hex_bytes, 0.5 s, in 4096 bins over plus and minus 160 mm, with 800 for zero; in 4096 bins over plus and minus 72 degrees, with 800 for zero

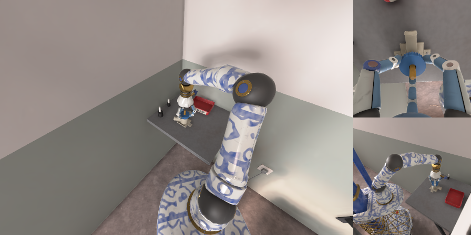R 49 564 536, 0 100 0, 30 -1 -95, 50, tips 0 -32 146, 29 17 146, -28 17 146. Base. Head -12 48. Camera 1437, 0 74 67, 100 0 0

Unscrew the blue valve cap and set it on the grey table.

8258067F6805804826A2C8006558CA9EF932944604912941800800800800800
